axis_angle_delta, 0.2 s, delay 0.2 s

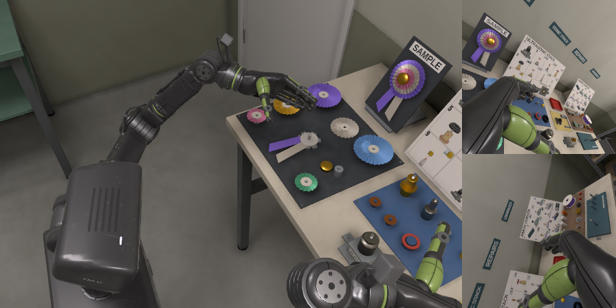R 511 -244 420, 95 31 -6, 28 -91 -31, 96, tips 15 -12 123, 21 106 124, 4 106 125, -13 107 122, -28 104 102. L 494 241 275, 14 -98 -17, -99 -15 5, 96, tips 15 12 123, 21 -106 124, 4 -106 125, -13 -107 122, -28 -104 102. Base. Camera 120 -374 965, 22 60 -77, 93 -36 -1

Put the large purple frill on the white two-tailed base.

right position: 0.0 0.0 0.0; rotation: 0.55 -0.84 0.03 0.1
left position: 0.0 0.0 0.0; rotation: 0.35 -0.71 0.62 0.1
base: 5.3 2.5 -5.0
